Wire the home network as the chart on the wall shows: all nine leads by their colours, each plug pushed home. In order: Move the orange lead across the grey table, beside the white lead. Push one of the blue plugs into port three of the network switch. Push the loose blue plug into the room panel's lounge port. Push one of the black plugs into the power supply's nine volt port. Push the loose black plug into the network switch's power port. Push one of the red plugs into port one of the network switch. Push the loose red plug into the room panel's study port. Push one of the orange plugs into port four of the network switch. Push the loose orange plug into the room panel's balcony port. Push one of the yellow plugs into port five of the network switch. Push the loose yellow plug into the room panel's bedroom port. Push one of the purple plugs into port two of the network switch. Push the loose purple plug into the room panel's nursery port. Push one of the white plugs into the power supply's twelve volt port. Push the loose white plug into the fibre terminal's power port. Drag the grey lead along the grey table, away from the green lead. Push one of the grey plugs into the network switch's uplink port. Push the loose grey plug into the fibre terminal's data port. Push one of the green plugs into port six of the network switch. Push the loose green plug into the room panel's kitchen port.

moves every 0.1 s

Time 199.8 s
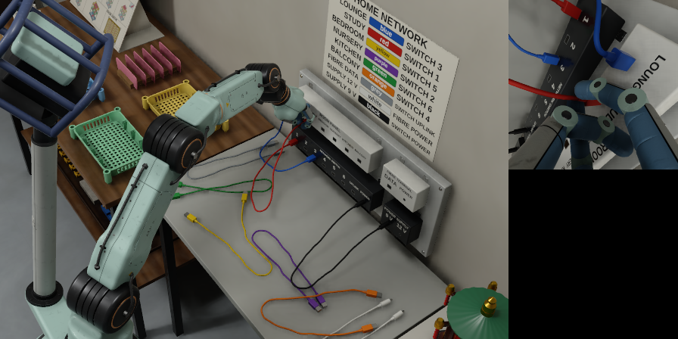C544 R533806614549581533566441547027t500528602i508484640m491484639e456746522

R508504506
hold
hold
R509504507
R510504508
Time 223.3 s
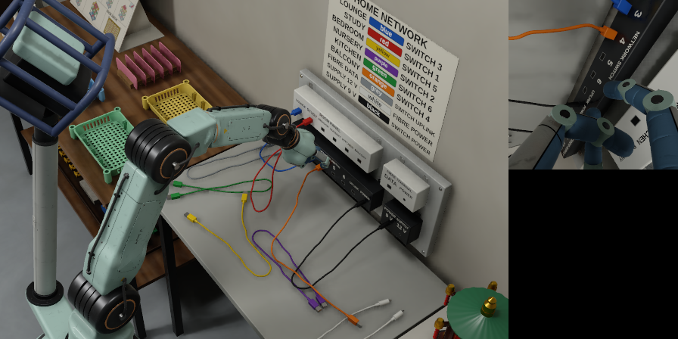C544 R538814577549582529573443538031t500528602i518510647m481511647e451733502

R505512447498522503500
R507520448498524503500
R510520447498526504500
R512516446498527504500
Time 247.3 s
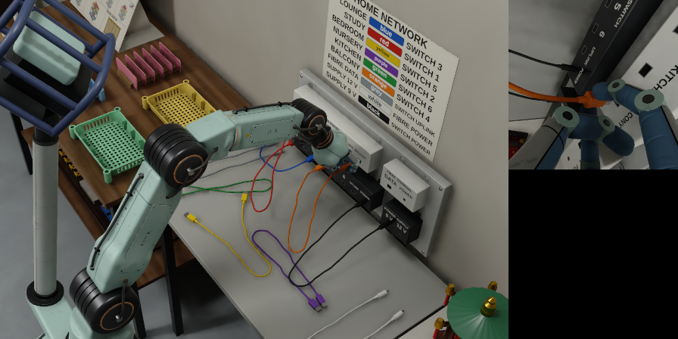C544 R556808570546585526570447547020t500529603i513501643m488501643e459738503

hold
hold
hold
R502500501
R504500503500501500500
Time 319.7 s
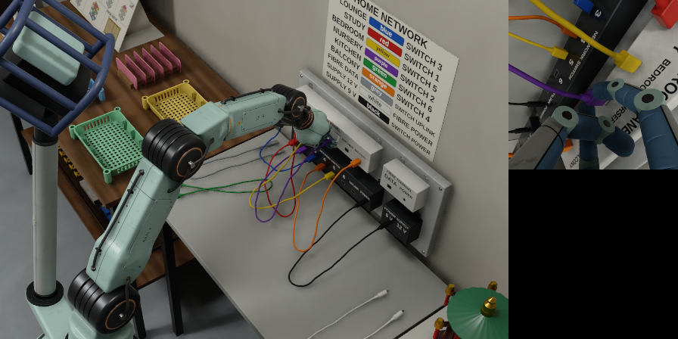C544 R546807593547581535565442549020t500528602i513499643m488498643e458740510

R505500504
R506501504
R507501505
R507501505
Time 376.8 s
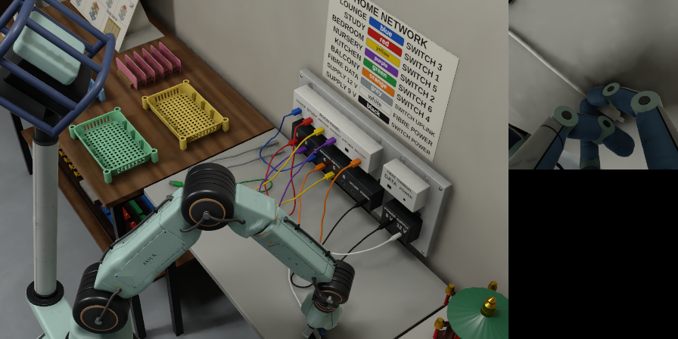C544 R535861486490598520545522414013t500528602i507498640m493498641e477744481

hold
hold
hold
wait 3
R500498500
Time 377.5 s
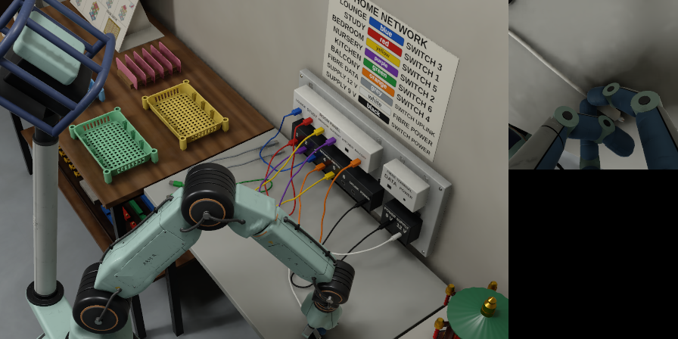C544 R535861486489598520545522414013t500528602i507498640m493498641e477744481

R500489500498500498500
R500477499495499497500
R499465499493496496500
R500456500492493495500
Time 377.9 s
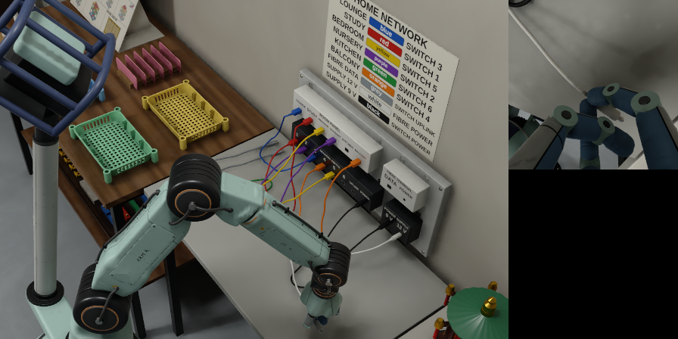C544 R535849486494599512550513414013t500528602i507498640m493498641e470739483

R501451502492489495500
R502448503492485495500
R504448504492481494500
R505448506493477494500
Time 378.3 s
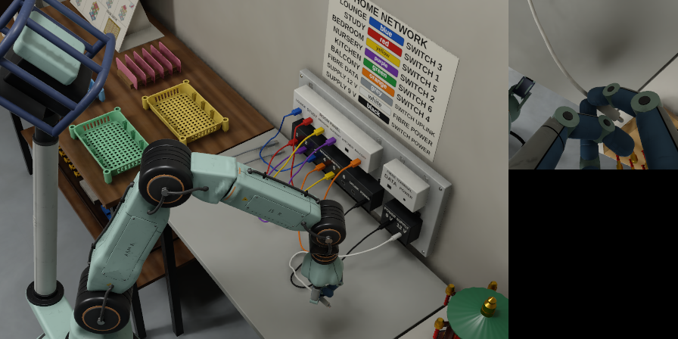C544 R536826487502600499570498429013t500528602i507498640m493498641e457732485

R507452508494475494500
R508458510496473495500
R510463511497472495500
R511467513498473495500
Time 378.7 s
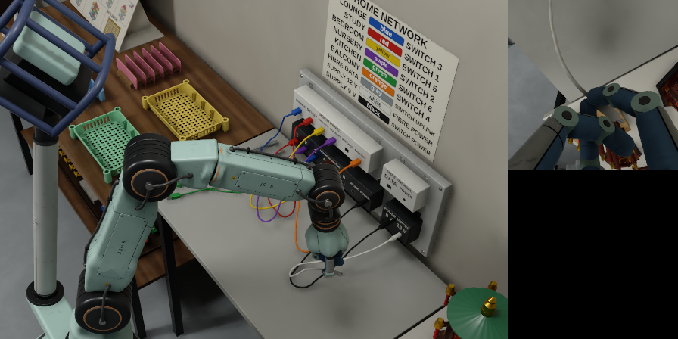C544 R540810490511599496590488458013t500528602i507499640m493498641e449729485

R512473515498473495500
R514477517499472495500
R517484520500472496500
R520489523500472496500
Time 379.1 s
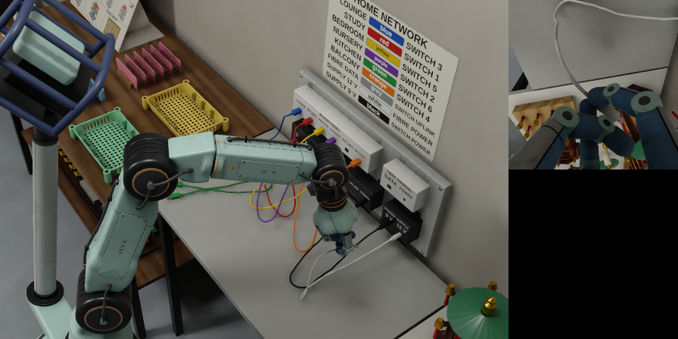C544 R547799499519598501598481504013t500528602i507499640m493498641e449729486

R524497528500471496500
R527503533501472497500
R531509537501475498500
R533513537501479498500
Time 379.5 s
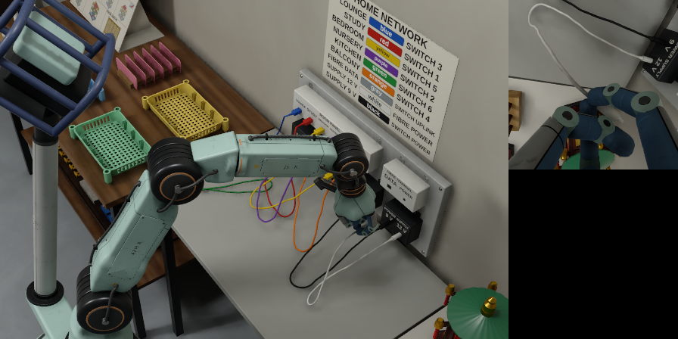C544 R560801514521597510588477542013t500528602i507499640m493498641e460734489

R532517537501483499500
R532518536500487500500
R531518534500492501500
R528516530500495501500
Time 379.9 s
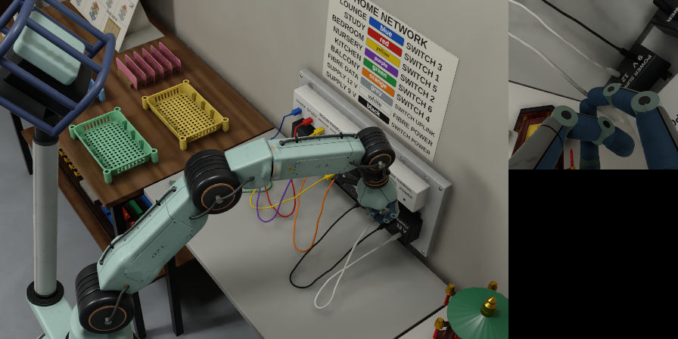C544 R572807528518598513580478556013t500528602i507499640m493498641e478748495

R521512523499497501500
R515508516
R508503508
hold
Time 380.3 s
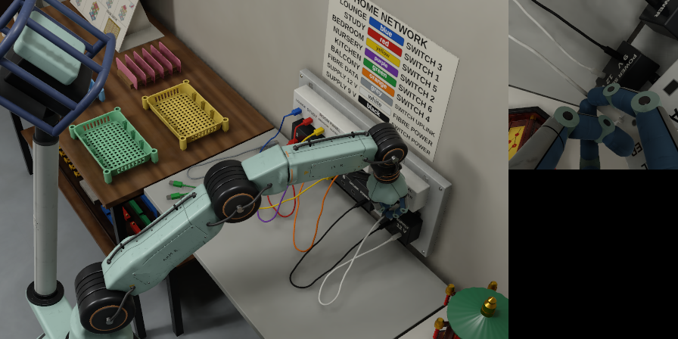C544 R579811535517598512579480558013t500528602i507499640m493498641e487759500

R500500500
hold
hold
hold
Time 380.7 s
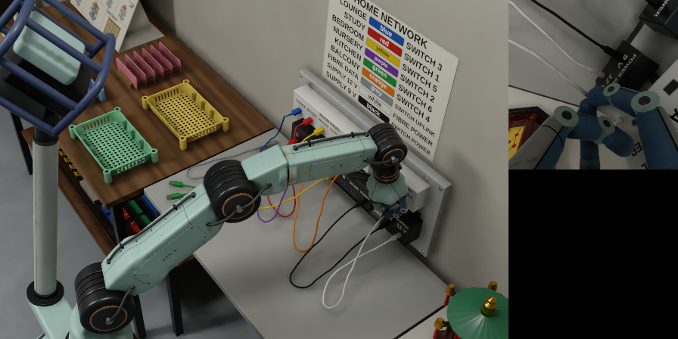C544 R579811535517598512579479558013t500528602i507499640m493498641e487759500

hold
hold
hold
hold
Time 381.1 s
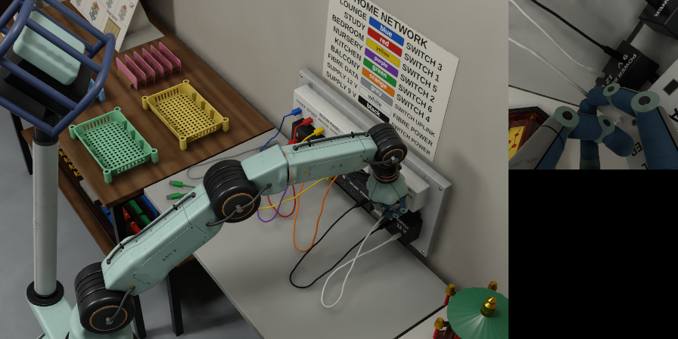C544 R579811535517598512579479558013t500528602i507499640m493498641e487759500

hold
hold
hold
hold
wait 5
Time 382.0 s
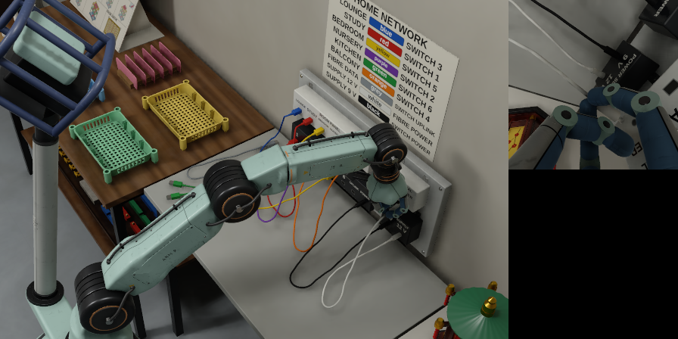C544 R579811535517598512579479558013t500528602i507499640m493498641e487759500

hold
hold
hold
hold
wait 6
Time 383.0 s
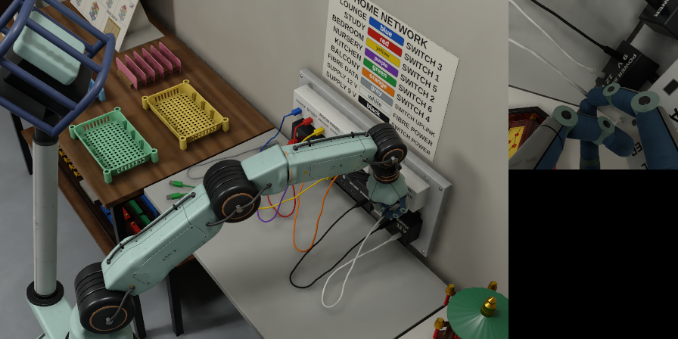C544 R579811535517598512579479558013t500528602i507499640m493498641e487759500

hold
hold
hold
hold
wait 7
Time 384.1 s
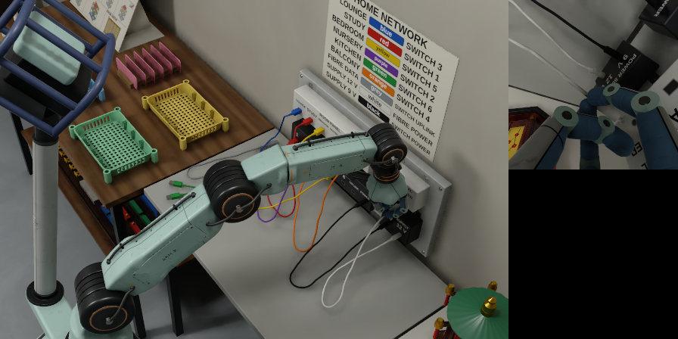C544 R579811535517598512579479558013t500528602i507499640m493498641e487759500

hold
hold
hold
hold
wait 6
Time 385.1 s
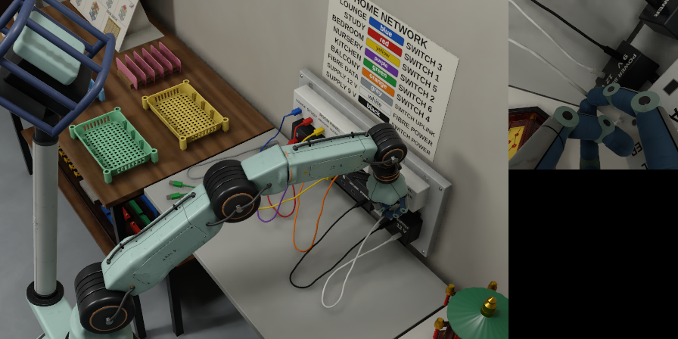C544 R579811535517598512579479558013t500528602i507499640m493498641e487759500

hold
hold
hold
hold
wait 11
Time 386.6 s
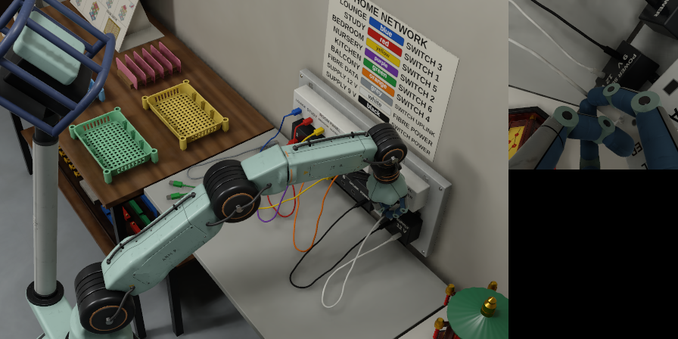C544 R579811535517598512579479558013t500528602i507499640m493498641e487759500

hold
hold
hold
hold
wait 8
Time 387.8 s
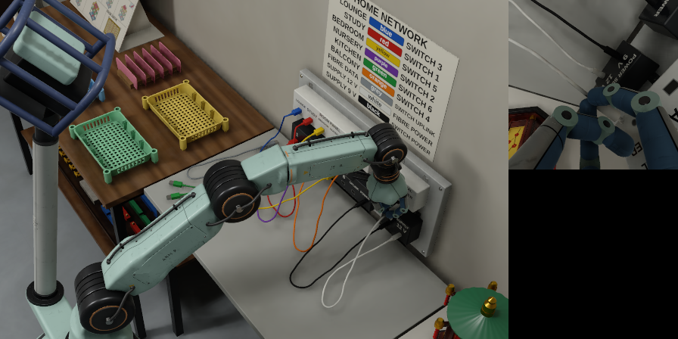C544 R579811535517598512579479558013t500528602i507499640m493498641e487759500

hold
hold
hold
hold
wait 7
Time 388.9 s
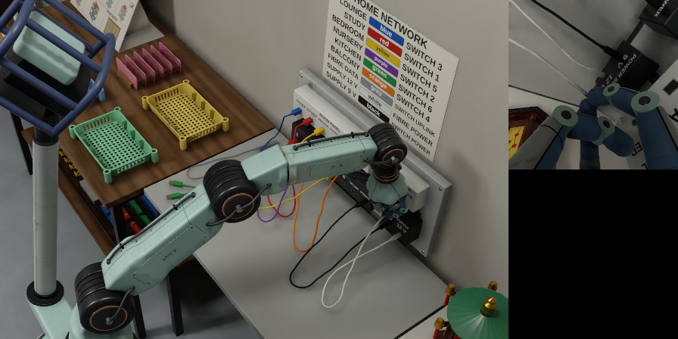C544 R579811535517598512579479558013t500528602i507499640m493498641e487759500

hold
hold
hold
hold
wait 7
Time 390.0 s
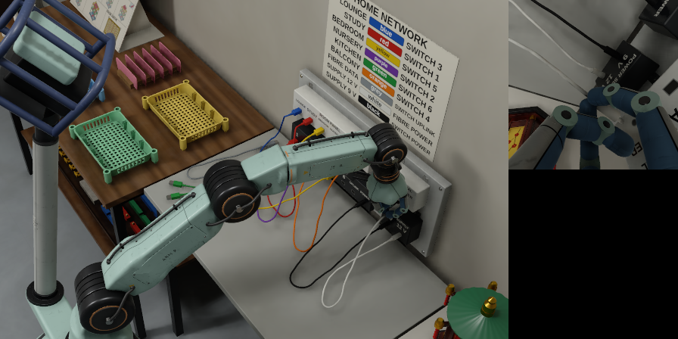C544 R579811535517598512579479558013t500528602i507499640m493498641e487759500

hold
hold
hold
hold
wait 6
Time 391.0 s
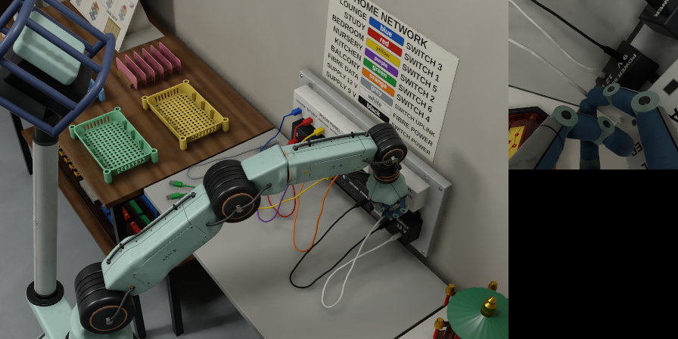C544 R579811535517598512579479558013t500528602i507499640m493498641e487759500

hold
hold
hold
hold
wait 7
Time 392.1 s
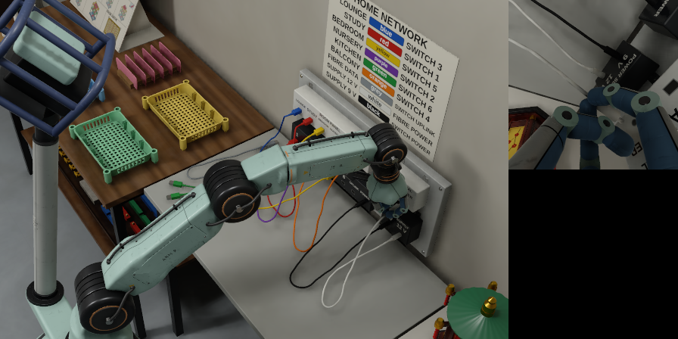C544 R579811535517598512579479558013t500528602i507499640m493498641e487759500

hold
hold
hold
hold
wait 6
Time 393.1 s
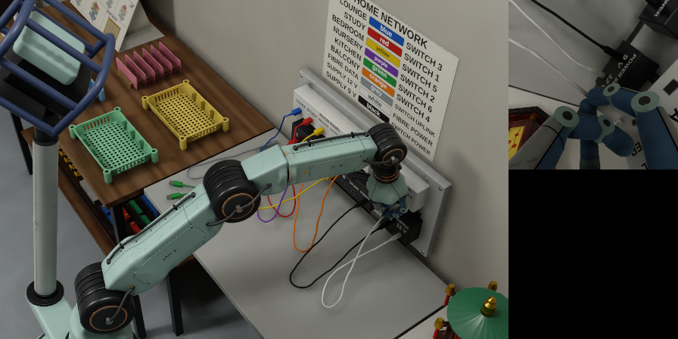C544 R579811535517598512579479558013t500528602i507499640m493498641e487759500

hold
hold
hold
hold
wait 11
